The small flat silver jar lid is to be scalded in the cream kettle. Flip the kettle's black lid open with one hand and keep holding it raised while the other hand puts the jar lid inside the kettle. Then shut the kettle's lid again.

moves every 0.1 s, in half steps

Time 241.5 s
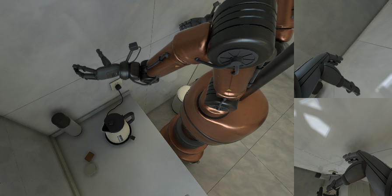C562 R564634439427502432439543567081t513490603i518589604m503590605r489590602e637557428 L452597337420497560560503580081t513510603i518411604m503411605r489410602e540541305

hold
Rm500499500
Ri498500500m500484499r500491501
Ri496500500m500463488r500464495
Ri496500500m501452468r502446473
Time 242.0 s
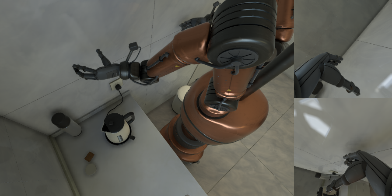C562 R564634439427502432439543567074t513490603i515589604m503564600r489568602e637557428 L452597337420497560560503580081t513510603i518411604m503411605r489410602e540541305

Ri497500500m502463463r502455456
Rm502482472r502478459
Rr501496477
Rm500498494
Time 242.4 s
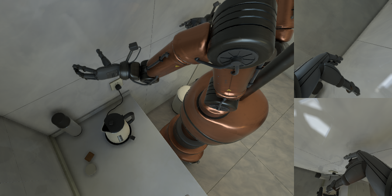C562 R564634439427502432439543567061t513490603i513589604m505536567r491534557e637557428 L452597337420497560560503580081t513510603i518411604m503411605r489410602e540541305

Rm500500496r500500497
Rm500500496 Lm500501500
Li498500500m500516499r500509501
Li496500500m500537488r500536496
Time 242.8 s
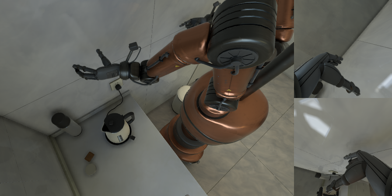C562 R564634439427502432439543567061t513489603i513589604m505536562r491534555e637557428 L452597337420497560560503580081t513510603i517411604m503419605r489415603e540541305

Li496500500m501548468r502554473
Li497500500m502537463r502546457
Lm502517472r502523461
Lr501505479
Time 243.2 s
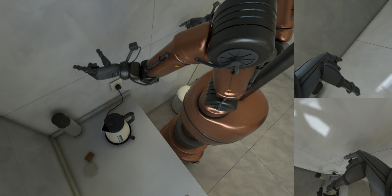C562 R564634439427502432439543567061t513489603i513589604m505536562r491534555e637557428 L452597337420497560560503580061t513510603i513411604m505463568r491467562e540541305

Lm500502494r500501493
Lm500501495r500500496
R500502500 L500502500r500499496
R500510500e500510500 L500510500e500510500
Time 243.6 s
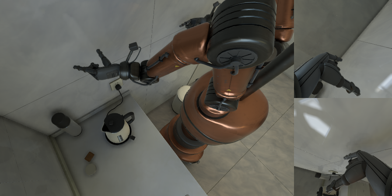C562 R564634439427502432439543567061t513489603i513589604m505536562r491534555e637557428 L452598337420497560560503580060t513511603i513411604m505464562r491467556e540541305

R500520500e502522499 L500520500e502522499
R500530500e501530497 L500530500e504532498
R502538499e500538500 L502538499e500538500
R502546499e497544504 L502546499e495542503
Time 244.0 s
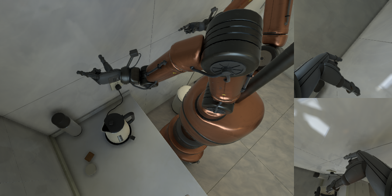C562 R564642439427502432439543567061t513489603i513589604m505536562r491534555e637564429 L452606337420497560560503580060t513511603i513411604m505464562r492466555e540548305

R500550500e496548506 L500550500e491544505
R498546501e499544503 L500546500e495544503
R500540500e500540500 L500540500e500542500
R502538499e500538500 L500538500e502540499
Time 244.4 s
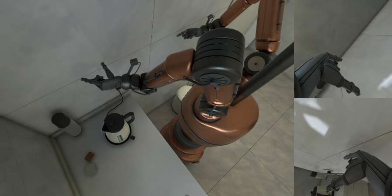C562 R564652439427502432439543567061t513489603i513589604m505536562r491534555e637574429 L452616337420497560560503580060t513511603i513411604m505464562r492466555e539558306

R501540497e500540500 L500538500e500540500
R500538500e502540499 L500538500e502540499
R500540500e500540500 L500540500e502540499
R500542500e500542500 L502540499e500540500
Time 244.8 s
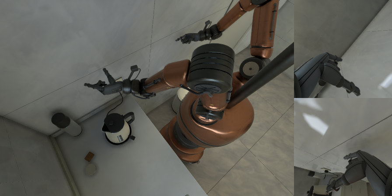C562 R564661439427502432439543567061t513489603i513589604m505536562r491534555e637583429 L452625338420497560560503580060t513511603i513411604m505464562r492466555e539567305

R500538500e500540500 L502538499e502540499
R500538500e500540500 L500540500e500540500
R500540500e500540500 L499540498e498540501
R500538500e500540500 L500538500e502540499
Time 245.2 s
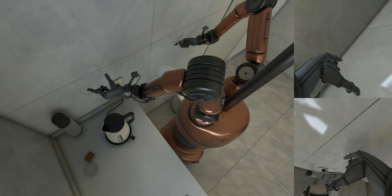C562 R563670439427502432439543567061t513489603i513589604m505536562r491534555e637592429 L452634337420497560560504580060t513511603i513411604m505464562r492466555e539576306

R500540500e500540500 L500540500e500540500
R502540499e500540500 L502540499e500540500
R502540499e500540500 L500538500e500540500
R500538500e500538500 L500538500e502540499
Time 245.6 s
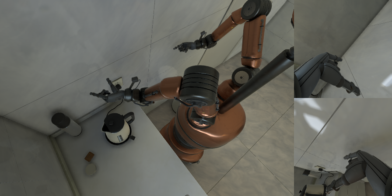C562 R564679439427502432439543567061t513489603i513589604m505536562r491534555e637601429 L452643337420497560560504580060t513511603i513411604m505464562r492466555e539584306

R500538500e501538497 L500538500e502540499
R500538500e501540497 L502538499e502540499
R500534500e503536496 L501534497e505538497
R500526500e505530493 L500526500e511536495
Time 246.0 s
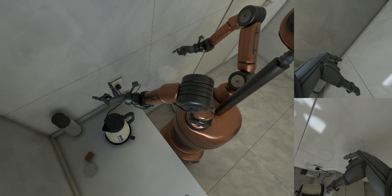C562 R564687439427502432439543567061t513489603i513589604m505536562r491534555e637610429 L452651337420497560560503580060t513511603i513411604m505464562r492466555e539593305

R501516497e504520494 L500516500e507524496
R501506497
hold
L500502500
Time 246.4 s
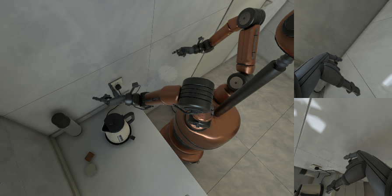C562 R564688438427502432439543567061t513489603i513589604m505536562r491534555e637612428 L452652337420497560560504580060t513511603i513411604m505464562r492466555e540596305

hold
hold
R488490477500494491500t500505501i500495501 L501506493
R473478451502486481500t500512501i500489501 L500512487499500498500
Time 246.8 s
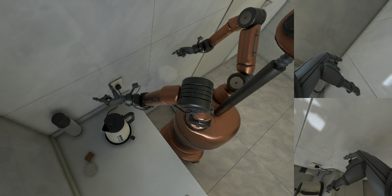C562 R562687435430506429439546565057t513492604i513586605m505536562r491534555e637611427 L452653337420497560560504580060t513511603i513411604m505464562r492466555e540596305

R463470431503482476500t500512501i500486501 L499514480498500496500
R456468423502482474500t500513500i500487500 L500514478
R452468419504482473500t500512500i500488500 L501516475499500498500
R447466415507482474500t500505500i500494500 L500520473498500496500
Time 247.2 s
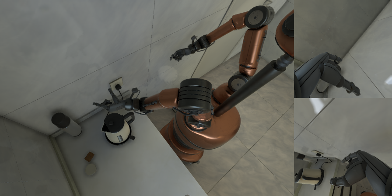C562 R552681418442521421440555558033t513507604i513569605m505536562r491534555e636602415 L452656332420499560560503580060t513511603i513411604m505464562r492466555e539597304

R444466412508482476500t500506500i500495500 L499524467497500495500
R441468411511484477500i500496500 L499526462497500495500
R442472413512486480500t501514499i501487499m500500498r500500498 L501526462497502495500
R440474414512488485500t500502500i500497500m500501500r501500500 L501526462497502495500
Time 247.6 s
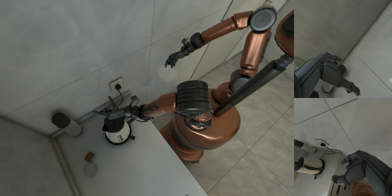C562 R540675398456536418443560556021t513515604i514561605m505536561r491534555e632596405 L452662323421504561561502579060t513511603i513411604m505464562r492466555e538598303

R438474413513488486500i499503500m500500501r500500501 L500526460497500495500
R436476414515490490500r500500501 L500526460497500495500
R432480416517492494500 L500526460495500496500
R431482418518494495500 L501524459495500496500
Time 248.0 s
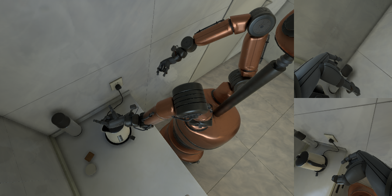C562 R525670379465549420442556559026t513512605i512566605m505536563r492534555e623594395 L452668315421509561561502579060t513511603i513411604m505464562r492466555e536599302

R431484418520494499500 L500524460497500495500
R431488418519494502500 L500526460497500495500
R428490420521494505500 L501526459497500495500
R426494421522494509500 L500524460498500496500
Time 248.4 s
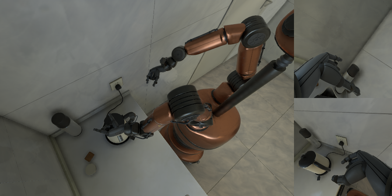C562 R510668362468560427438545564027t513512605i512567605m505536563r492534555e611595379 L453674305421513560561501579060t513511603i513411604m505464562r492466555e533601300

R424498422522494511500 L500524460497500495500
R423502425519494515500 L501526459497502495500
R422506427519494520500 L501526462497502495500
R422510430520494521500 L499526462497500495500
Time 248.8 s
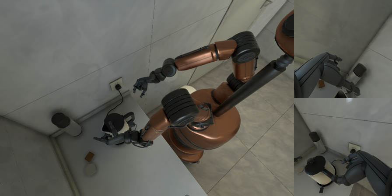C562 R492668345464567435430527567027t513512605i512567605m505536563r492534555e599601363 L453680297423517561562500579060t513511603i513411604m505464562r492466555e529604298

R422516432518490522500 L499528462497500495500
R421522433515486524500 L499528467496500497500
R419530438508484525500 L498528474496500497500
R421536442506480524500 L494526480498500496500
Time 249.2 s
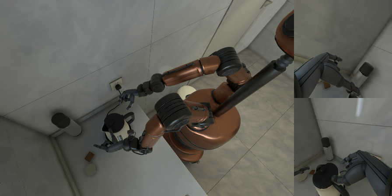C562 R474674330459566437420508560027t513512605i512567605m505536563r492534555e586613355 L452687290423521561562500579060t513511603i513411604m505464562r492466555e524608297

R427542450499474521500 L495522485498500496500
R436544459495472516500 L495520494
R451534475492476511500 L496516500
R469524484492482506500 L496512502
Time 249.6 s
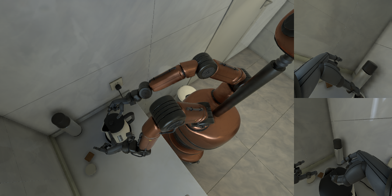C562 R462683322465561428410500544027t513512605i512567605m505536563r492534555e571630364 L451691288423522560562500578060t513511603i513411604m505464562r492466555e521612296

R486510494496490505500 L498506501
hold
hold
hold
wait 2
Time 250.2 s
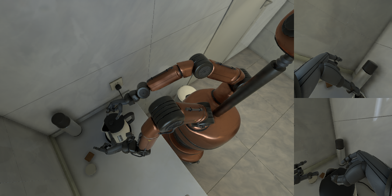C562 R461683321467559427409500541027t513512605i512567605m505536563r492534555e569635367 L451691289423522560562500578060t513511603i513411604m505464562r492466555e520613296

R497510495t500505500i500496500 L488502508
R494524488t501515498i502487498m500500498r500500498 L473508518
R492536484t500507499i500494499m500500499r500500499 L461522529
R493540481t501515497i502485497m500500498r500500498 L456532533
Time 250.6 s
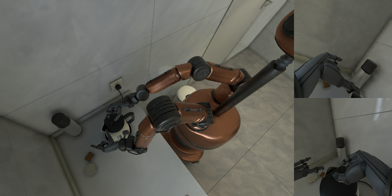C562 R459688319467559427409500541013t513522604i514558604m505536561r492534554e567639365 L445694292424522561562500578060t513511603i513411604m505464562r492466555e516615298

R494534483t499494501i499505501m500500501r500500501 L468534525
R496526488 L482530514
R496522493t499489502 L494526505
R496520493 L498524501
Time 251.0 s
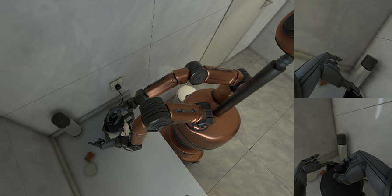C562 R458695316467559427409500541019t512517604i513562605m505536562r492534555e566645363 L440701296424522561562500578060t513511603i513411604m505464562r492466555e511622299

R498510496t500498500 L500514500499498498500
hold
L500504500500500500500t495498500
Lt494498501
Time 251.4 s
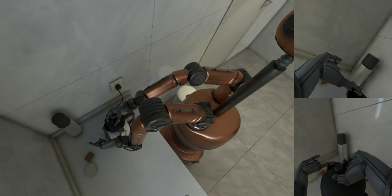C562 R458695316466559427409499541022t513515605i513563605m505536562r492534555e565645363 L441702296423522560562500579062t517513603i513411604m505464562r492466555e510623300

Rr500500501 Lt493497501
Lt492496501
L499502498t491494502
Rt499501500 Lt491493502
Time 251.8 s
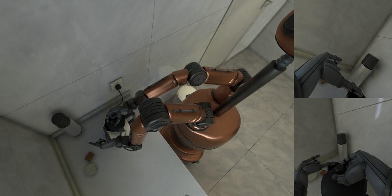C562 R458695316466559427409499541022t513515605i513563605m505536562r492533556e565645363 L441702296423522560562499579064t516514602i513411604m505464562r492466555e510623299

Lt491492502
Rr500501500 Lt491492502
Lt490491502
Lt490491502
Lt490491502
Lt490490502
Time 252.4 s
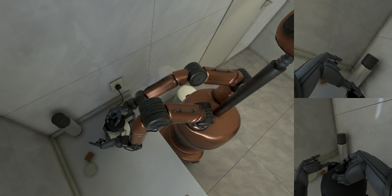C562 R458695316466559427409499541021t513516605i513563605m505536562r491534556e565646363 L441702296423522561562499579062t515513603i513411604m505464562r492466555e510622300

Lt489490502
hold
Lt489490502
Rr501500500
Rt499504499i500497500 Lt489490501
